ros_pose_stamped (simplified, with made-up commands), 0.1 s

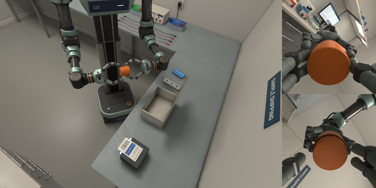R 421 -31 242, 0 100 0, -84 0 54, 69, tips 0 -45 146, 12 41 147, -12 41 147. L 419 23 243, 0 -100 0, -65 0 76, 51, tips 0 34 145, 12 -33 146, -12 -33 146. Base. Camera 1029 -156 882, -53 25 -81, 33 94 7
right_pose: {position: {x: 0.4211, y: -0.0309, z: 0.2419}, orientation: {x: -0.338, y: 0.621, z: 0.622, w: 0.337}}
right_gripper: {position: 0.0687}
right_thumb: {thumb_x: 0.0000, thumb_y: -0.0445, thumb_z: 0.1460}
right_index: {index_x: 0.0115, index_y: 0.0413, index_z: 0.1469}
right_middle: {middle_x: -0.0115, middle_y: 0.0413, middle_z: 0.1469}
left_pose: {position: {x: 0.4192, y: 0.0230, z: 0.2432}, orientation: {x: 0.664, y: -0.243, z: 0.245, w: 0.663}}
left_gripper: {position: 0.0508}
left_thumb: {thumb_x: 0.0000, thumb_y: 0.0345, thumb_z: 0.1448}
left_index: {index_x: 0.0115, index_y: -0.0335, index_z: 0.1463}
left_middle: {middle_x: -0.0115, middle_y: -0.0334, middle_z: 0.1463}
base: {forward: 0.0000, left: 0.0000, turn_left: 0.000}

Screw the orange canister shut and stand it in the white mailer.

right_pose: {position: {x: 0.4208, y: -0.0231, z: 0.2420}, orientation: {x: -0.338, y: 0.621, z: 0.621, w: 0.337}}
right_gripper: {position: 0.0664}
right_thumb: {thumb_x: 0.0000, thumb_y: -0.0429, thumb_z: 0.1460}
right_index: {index_x: 0.0115, index_y: 0.0401, index_z: 0.1469}
right_middle: {middle_x: -0.0115, middle_y: 0.0401, middle_z: 0.1469}
left_pose: {position: {x: 0.4191, y: 0.0226, z: 0.2434}, orientation: {x: 0.664, y: -0.243, z: 0.245, w: 0.663}}
left_gripper: {position: 0.0362}
left_thumb: {thumb_x: 0.0000, thumb_y: 0.0027, thumb_z: 0.1343}
left_index: {index_x: 0.0115, index_y: -0.0076, index_z: 0.1394}
left_middle: {middle_x: -0.0115, middle_y: -0.0085, middle_z: 0.1395}
